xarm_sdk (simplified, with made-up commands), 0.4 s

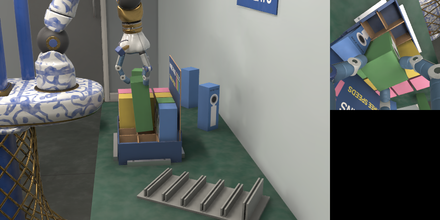R 333 -268 258, 11 10 -99, -45 89 4, 58, tips 0 -39 147, 29 16 146, -34 20 147. Base. Camera 195 -1552 569, 16 94 -31, 99 -17 0
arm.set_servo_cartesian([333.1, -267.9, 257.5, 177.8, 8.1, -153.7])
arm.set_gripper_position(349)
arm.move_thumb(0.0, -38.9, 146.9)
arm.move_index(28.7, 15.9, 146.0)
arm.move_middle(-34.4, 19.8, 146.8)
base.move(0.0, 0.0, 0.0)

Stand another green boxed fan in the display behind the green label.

arm.set_servo_cartesian([341.2, -261.5, 251.5, 178.3, 8.7, -153.7])
arm.set_gripper_position(258)
arm.move_thumb(0.0, -27.5, 143.6)
arm.move_index(24.3, 11.4, 144.2)
arm.move_middle(-23.9, 8.5, 143.5)
base.move(-0.1, 0.1, 0.0)
